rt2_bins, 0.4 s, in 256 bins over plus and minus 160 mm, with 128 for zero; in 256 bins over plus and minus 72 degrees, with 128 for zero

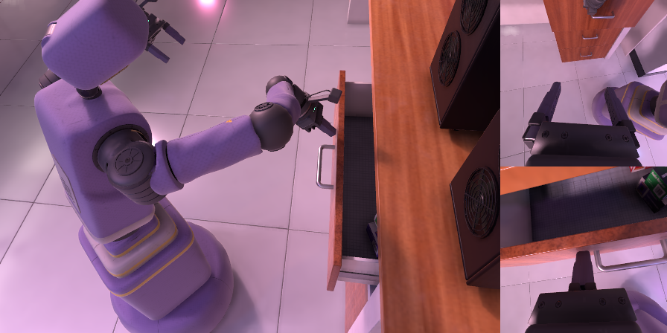R 531 -220 689, 43 -56 -71, -80 -60 -1, 0. L 353 173 833, 34 -73 -59, -91 -42 1, 68. Camera 46 -589 1405, 31 49 -82, 76 -64 -10

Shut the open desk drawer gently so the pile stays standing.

0 161 90 127 123 123 128 254 128 128 128 128 128 128 0
